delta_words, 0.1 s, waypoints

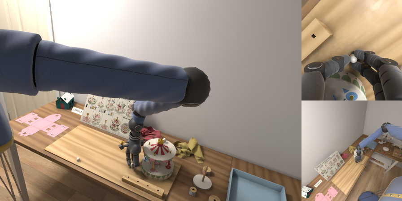R -17 847 871, 0 100 -1, -38 1 92, 5, tips 0 -15 176, 15 14 178, -15 11 177. Base. Camera 1645, 4 45 89, 100 -10 0

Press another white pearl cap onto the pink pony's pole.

R left 7 up 64 near 2 ccw 8 close 5t500503499i500497499m500499499 B500500500
